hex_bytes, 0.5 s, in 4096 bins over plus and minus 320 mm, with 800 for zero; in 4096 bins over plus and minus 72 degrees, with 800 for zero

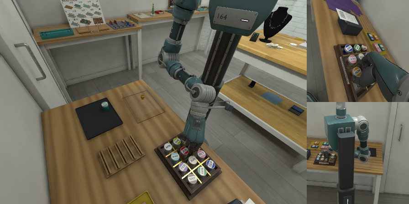R 187 536 306, 1 100 1, -25 1 -97, 17, tips 15 24 124, 15 66 125, 6 45 63, -10 42 56, -22 42 51. Base. Camera 586, 2 69 72, 100 -4 0

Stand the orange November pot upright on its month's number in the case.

8018057FB800800800FB98008008008008008008008008008028077F9800800800800800800
